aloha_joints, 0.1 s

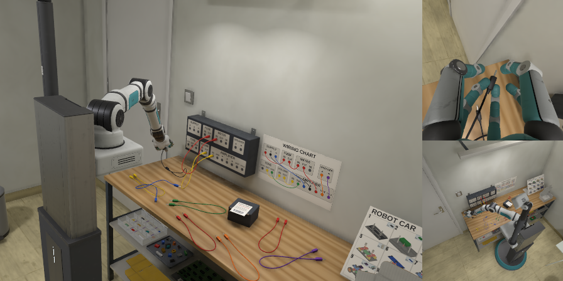R joints -35 78 64 -22 -10 127, 725 486 878, 57 47 -68, 45 -86 -23, 42, tips 0 -37 147, 35 -11 147, 21 29 147, -2 13 146, -8 -9 146. Torso joints 837. Base. Camera -544 -1134 1688, 68 65 -34, 71 -70 9
[-0.612, 1.356, 1.112, -0.390, -0.168, 2.212, 0.26, 0.000, -0.037, 0.147, 0.035, -0.011, 0.147, 0.021, 0.029, 0.147, -0.002, 0.013, 0.146, -0.008, -0.009, 0.146, 0.837, 0.000, 0.000, 0.000]

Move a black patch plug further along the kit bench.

[-0.622, 1.459, 1.027, -0.390, -0.177, 2.210, 0.17, 0.000, -0.037, 0.147, 0.035, -0.011, 0.147, 0.021, 0.030, 0.147, -0.004, 0.002, 0.142, -0.004, 0.002, 0.142, 0.837, 0.000, 0.000, 0.000]
